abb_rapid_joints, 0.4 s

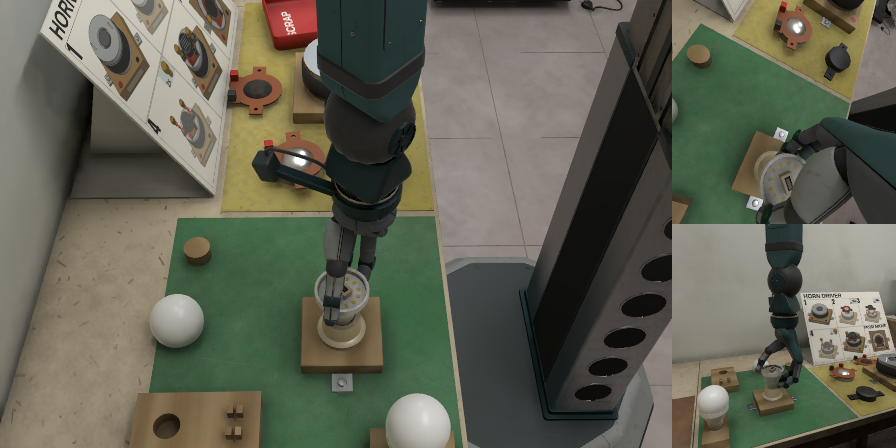R joints -46 82 100 -2 155, 342 289 84, 20 57 -80, -26 -76 -60, 51, tips 13 14 124, 25 78 126, 4 80 125. Torso joints 963. Camera 347 722 736, 0 -64 -77, -100 0 0
MoveAbsJ [-45.6,82.0,99.9,-1.7,154.8], vmax, fine, tool0;
g_MoveTo 50.6;
Set_thumb [13.2,13.7,124.4];
Set_index [24.5,78.5,125.6];
Set_middle [4.0,80.2,125.0];
Set_torso [962.9];

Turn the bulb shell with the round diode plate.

MoveAbsJ [-44.2,78.2,106.3,-5.1,154.0], vmax, fine, tool0;
g_MoveTo 92.7;
Set_thumb [15.2,-9.1,123.4];
Set_index [22.2,100.2,124.6];
Set_middle [4.1,99.8,125.1];
